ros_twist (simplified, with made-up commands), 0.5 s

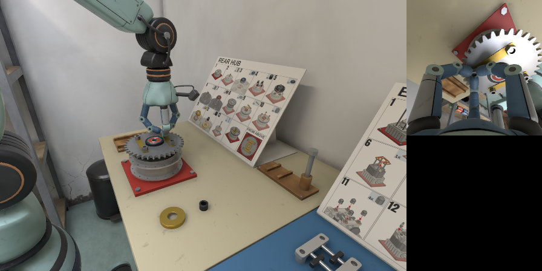R 312 43 92, 0 1 -100, -95 -32 0, 9, tips 0 -12 132, 11 6 132, -11 6 132. Base. Camera 108 -483 345, 49 76 -42, 84 -54 1

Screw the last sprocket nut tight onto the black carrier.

twist: {linear: {x: 0.000, y: -0.002, z: -0.001}, angular: {x: 0.00, y: 0.00, z: 0.51}}
gripper: {position: 0.014}
thumb: {thumb_x: 0.000, thumb_y: -0.014, thumb_z: 0.006}
index: {index_x: 0.020, index_y: 0.010, index_z: 0.009}
middle: {middle_x: -0.017, middle_y: 0.011, middle_z: 0.009}
cmd_vel: {linear: {x: 0.000, y: 0.000}, angular: {z: 0.000}}
